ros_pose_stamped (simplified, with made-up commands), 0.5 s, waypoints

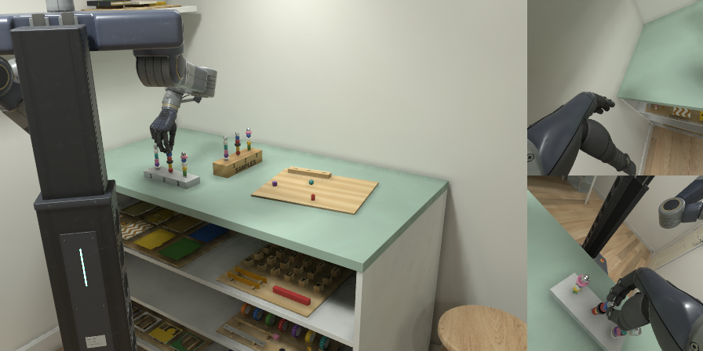R 525 -199 121, 0 -1 -100, -85 53 0, 7, tips 14 35 124, 24 57 125, 6 57 125, -10 40 62, -21 40 56. L 495 183 246, 0 0 -100, -100 0 0, 96, tips 15 12 123, 21 -106 124, 4 -106 125, -13 -107 122, -28 -104 102. Base. Camera -1255 -245 683, 92 -15 -36, -17 -98 -2
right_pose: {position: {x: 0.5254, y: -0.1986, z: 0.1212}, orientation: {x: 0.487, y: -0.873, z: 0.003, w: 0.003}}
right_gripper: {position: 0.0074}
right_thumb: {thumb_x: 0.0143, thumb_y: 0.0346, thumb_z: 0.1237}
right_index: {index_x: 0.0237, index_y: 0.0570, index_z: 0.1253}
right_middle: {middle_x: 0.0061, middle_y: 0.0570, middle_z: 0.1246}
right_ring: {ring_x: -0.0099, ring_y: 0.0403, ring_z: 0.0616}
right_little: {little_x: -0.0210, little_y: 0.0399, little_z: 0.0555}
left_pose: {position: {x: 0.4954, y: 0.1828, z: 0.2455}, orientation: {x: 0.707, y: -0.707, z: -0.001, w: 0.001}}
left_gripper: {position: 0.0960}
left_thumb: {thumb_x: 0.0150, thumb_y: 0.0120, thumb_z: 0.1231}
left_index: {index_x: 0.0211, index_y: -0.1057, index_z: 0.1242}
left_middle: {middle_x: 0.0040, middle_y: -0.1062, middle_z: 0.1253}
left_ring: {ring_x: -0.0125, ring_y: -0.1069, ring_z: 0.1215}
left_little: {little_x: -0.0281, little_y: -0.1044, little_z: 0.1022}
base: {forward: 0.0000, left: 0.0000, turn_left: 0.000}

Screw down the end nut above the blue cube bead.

right_pose: {position: {x: 0.5250, y: -0.2005, z: 0.1205}, orientation: {x: -0.024, y: -1.000, z: 0.002, w: 0.001}}
right_gripper: {position: 0.0000}
right_thumb: {thumb_x: 0.0160, thumb_y: 0.0447, thumb_z: 0.1207}
right_index: {index_x: 0.0228, index_y: 0.0508, index_z: 0.1235}
right_middle: {middle_x: 0.0061, middle_y: 0.0530, middle_z: 0.1236}
right_ring: {ring_x: -0.0099, ring_y: 0.0411, ring_z: 0.0577}
right_little: {little_x: -0.0214, little_y: 0.0408, little_z: 0.0521}
left_pose: {position: {x: 0.4953, y: 0.1818, z: 0.2458}, orientation: {x: 0.707, y: -0.707, z: -0.002, w: 0.001}}
base: {forward: 0.0001, left: 0.0000, turn_left: 0.000}
